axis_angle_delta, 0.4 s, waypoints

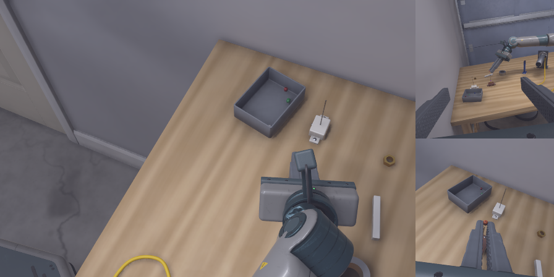R 781 -285 116, 44 65 -62, 83 -56 0, 7. L 519 239 357, 49 -85 -21, -87 -50 2, 128. Camera 490 -593 864, 21 48 -85, 88 -48 -6

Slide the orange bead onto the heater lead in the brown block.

right position: 0.0 0.0 -1.2; gripper: 0.7
left position: 0.0 0.0 0.0
